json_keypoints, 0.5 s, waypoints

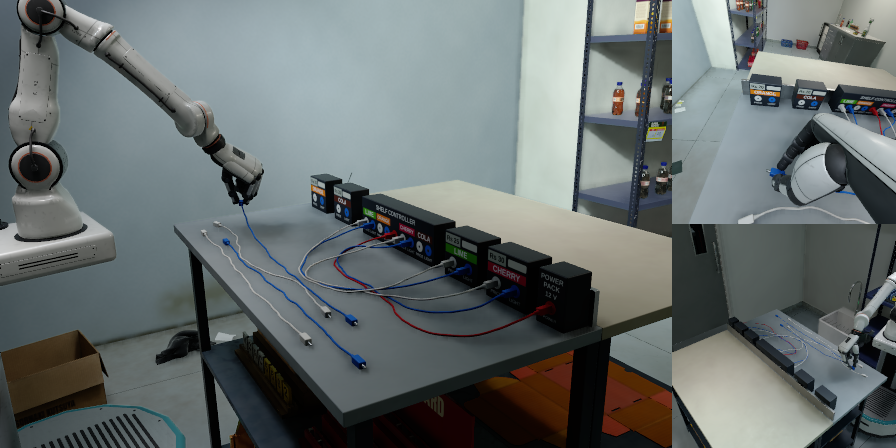R 560 -79 89, 7 40 -91, 86 -49 -15, 0, tips 21 52 176, 23 81 178, 9 64 89, -15 61 80, -31 59 72. Base. Camera -208 -1604 492, 56 78 -28, 80 -60 -4
{"arm": {"points": [552.3, -127.4, 198.8, 551.9, -74.5, 90.6, 569.0, -84.4, 87.6], "thumb": [21.1, 52.0, 176.4], "index": [22.6, 80.9, 178.1], "middle": [9.3, 64.0, 89.3], "ring": [-14.7, 60.7, 79.7], "little": [-31.4, 59.1, 72.4]}, "base": [0.0, 0.0, 0.000]}

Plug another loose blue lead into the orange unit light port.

{"arm": {"points": [584.5, -133.1, 208.7, 585.8, -72.7, 104.5, 600.2, -85.6, 99.1], "thumb": [22.3, 64.6, 172.6], "index": [24.2, 69.0, 174.1], "middle": [9.2, 63.9, 89.1], "ring": [-15.0, 61.1, 79.3], "little": [-30.4, 59.0, 73.0]}, "base": [0.1, 0.0, 0.000]}
